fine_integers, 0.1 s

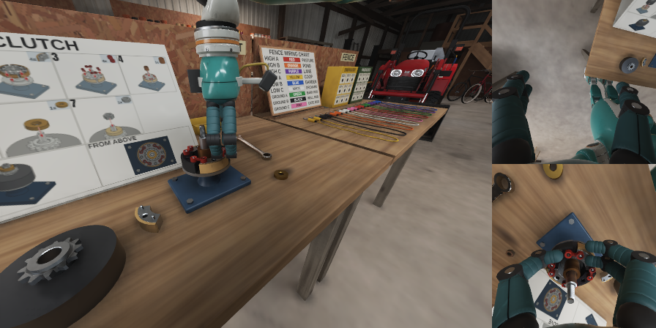R 390 -238 80, -1 -1 -100, -74 68 0, 29, tips 0 -24 129, 12 23 131, -12 22 131. L 445 356 426, 0 0 -100, 0 -100 0, 126, tips 0 75 145, 12 -74 147, -12 -74 147. Base. Head -46 30. Camera 171 -65 210, 60 -62 -50, -72 -70 0
39023,-23836,7959,12589,-28687,95,2912,0,-2367,12931,1151,2269,13065,-1152,2241,13070,44518,35552,42558,31372,5,37,12610,0,7514,14544,1152,-7408,14653,-1151,-7408,14653,0,0,0,-8007,5187

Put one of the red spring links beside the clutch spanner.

39044,-23839,7726,12599,-28697,97,2864,0,-2385,12954,1152,2215,13044,-1152,2212,13057,44516,35533,42558,31372,5,40,12610,0,7514,14544,1152,-7408,14653,-1151,-7408,14653,-12,3,-1,-8002,5185
